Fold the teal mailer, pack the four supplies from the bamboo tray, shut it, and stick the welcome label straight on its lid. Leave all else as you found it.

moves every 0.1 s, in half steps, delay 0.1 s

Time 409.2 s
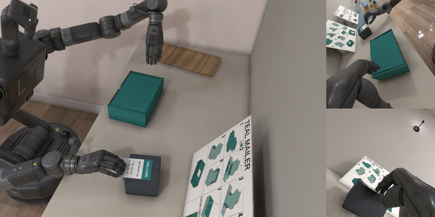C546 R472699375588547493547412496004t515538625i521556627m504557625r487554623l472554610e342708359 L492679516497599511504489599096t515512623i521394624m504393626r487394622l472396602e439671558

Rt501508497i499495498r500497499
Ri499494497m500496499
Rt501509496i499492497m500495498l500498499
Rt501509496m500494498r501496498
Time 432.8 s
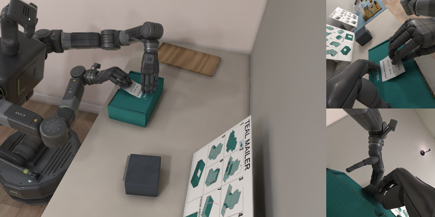C546 R469693475584546471547412495006t516537624i521558625m505557625r488557621l473555609e405701412 L488694482498600508505492600096t515512623i521394624m504395626r487394622l472396602e441681544

Rt499482499m500511500r500511501l500511500
Rt498486499l500508500
R496500500499500502500t498487500r500503500l500506500
Rt497487501 Lm499494500
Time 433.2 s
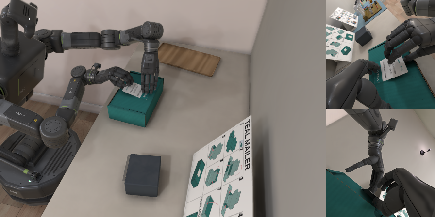C546 R470692475584546471547412495028t517526622i521569625m504569625r488569622l473568609e405701412 L488694482498600508505493600096t515512623i521394624m504395626r487394622l472396602e441681544

hold
R494502499t497487502 Lm499494499
R496500500 Lm499494499
R497500498t497487502 Lm499494499
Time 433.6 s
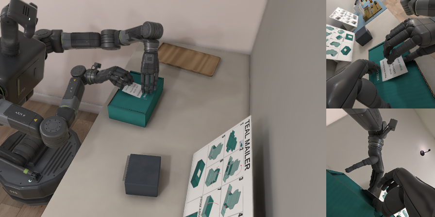C546 R469692475584546471547412495030t516525623i521569625m504569625r488570622l473572609e405701412 L488694483498600508505492600096t515512623i521394624m504394626r487394622l472396602e441681544

R499498497 Lm499494500
R499498497
R502496497t497489501
R502496497 Lm500494500
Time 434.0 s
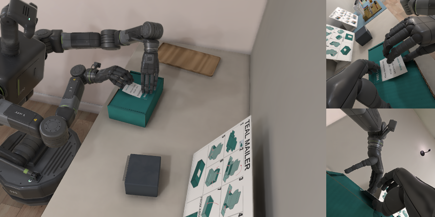C546 R469691475584547471547412496033t515521624i521569625m504569625r488570622l473572609e405700412 L488694483498600508505492600096t515512623i521394624m504394625r487394622l472396602e441681544

R499496497t497492501 Lm500493500
R494496499t497494501
R486498501t497495501
R477498503t498497500 L498516499
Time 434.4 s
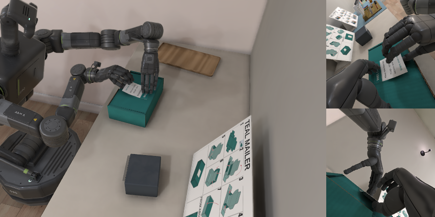C546 R469690475584547471548412495036t513518625i521569625m504569625r488570622l473572609e405700412 L488694483498600508505492600096t515512623i521394624m504394625r487394622l472396602e441681544

R466496503502498501500t500499500
R455490501503494502500t501500500e498498492
R438482491511486504500t502503500e491496472
R422472482515478507500t502506499 Lm499493500
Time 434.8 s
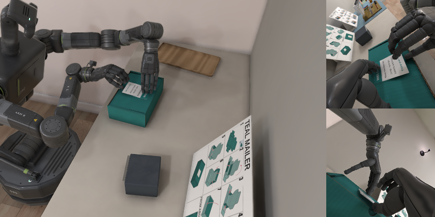C546 R462690476584548474549413496037t513517625i521569625m504569625r488570622l473572609e405700410 L488694483498600508505492600096t515512623i521394624m504394625r487394622l472396602e441681544

R423472477516476508500t502506499
R439478482512480507500
R467488489
R486496496503496502500t500501500 Lm500492499
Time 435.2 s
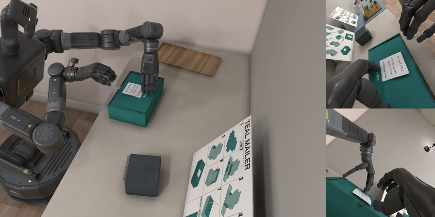C546 R449685473584554491553416495031t515523624i521569625m504569625r488570621l473572609e401701403 L488694482498600508505492600096t515512623i521394624m504394625r487394622l472396602e441681544

Rt500501500
R501500498
hold
R499498497
